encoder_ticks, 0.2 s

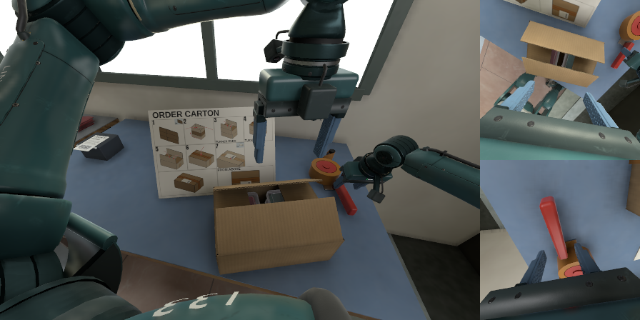R joints 80 32 -87 79 72 -67 -150, 610 -142 67, 34 13 -93, -34 94 1, 55. L joints 124 24 -91 103 124 -95 111, 354 47 324, -1 0 -100, 51 -86 0, 95. Torso joints 303. Base. Head 23 39. Camera 109 33 493, 72 30 -63, 39 -92 0
2963,2408,1053,2944,2871,1287,340,55,3463,2323,1015,3224,3459,962,3316,95,303,0,0,2048,2307,2490

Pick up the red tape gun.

2937,2384,1048,2899,2857,1317,326,55,3463,2323,1015,3224,3459,962,3316,95,303,0,0,2048,2305,2491
